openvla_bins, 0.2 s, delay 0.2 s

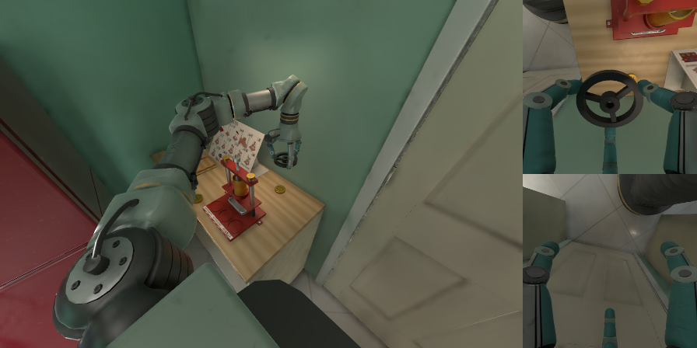R 467 319 245, 0 77 63, -42 -58 70, 142, tips 0 -82 147, 71 41 147, -71 41 147. L 93 -61 672, 1 77 64, -93 -24 30, 82, tips 0 49 146, 42 -25 146, -43 -24 146. Base. Head 44 39. Camera 686, 0 -77 -64

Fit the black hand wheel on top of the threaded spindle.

128 128 128 128 128 128 255 128 128 128 128 128 128 128 128 128 85 123 128 129 112 115 121 128 128 128 128 128 128 128 128 128 128 128 128 128 128
